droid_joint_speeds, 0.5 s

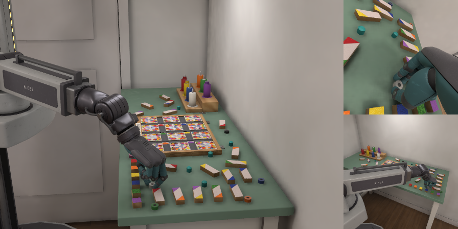R joints 26 86 15 8 -50 -14, 603 -231 16, -1 0 -100, 97 -26 -1, 12, tips 15 34 121, 23 60 122, 6 63 123, -9 30 74, -16 31 64. Torso joints 550. Base. Camera 814 -1173 557, -16 93 -34, 99 17 0

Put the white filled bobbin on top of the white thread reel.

[-0.05, 0.08, -0.006, -0.04, -0.07, 0.07, 1.00, -0.002, -0.010, 0.004, 0.001, 0.004, 0.001, 0.000, 0.006, 0.002, 0.000, -0.002, -0.008, -0.001, 0.000, -0.004, 0.000, 0.000, 0.000, 0.000]
